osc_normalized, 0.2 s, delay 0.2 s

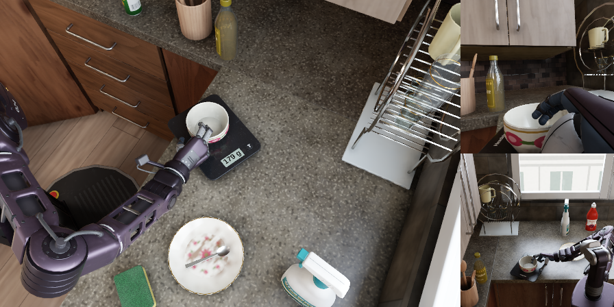R 441 -294 58, 41 72 -56, 90 -19 40, 50, tips 12 8 104, 20 70 105, 6 70 105, -8 34 54, -18 33 50. Camera 266 -720 865, 25 36 -90, 81 -58 -1

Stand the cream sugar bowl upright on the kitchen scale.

[-0.108, -0.077, 0.169, 0.000, 0.000, 0.000, -0.25, 0.000, 0.000, 0.000, 0.000, 0.000, 0.000, 0.000, 0.000, 0.000, 0.000, 0.000, 0.000, 0.000, 0.000, 0.000]
